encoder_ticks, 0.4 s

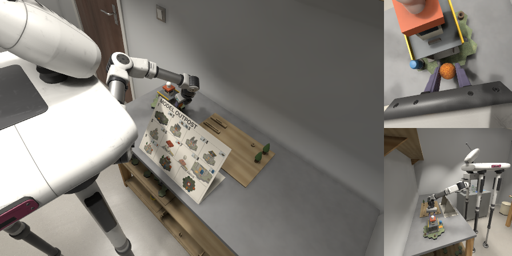R joints -60 104 116 94 100 77 -124, 755 267 67, 2 43 -90, 100 -4 1, 35. Torso joints 684. Base. Camera 106 -461 931, 49 46 -74, 74 -67 7
1362,3232,3363,3119,3189,2919,640,35,684,0,0,2048

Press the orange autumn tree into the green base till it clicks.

1364,3234,3364,3120,3191,2921,637,50,684,0,0,2048
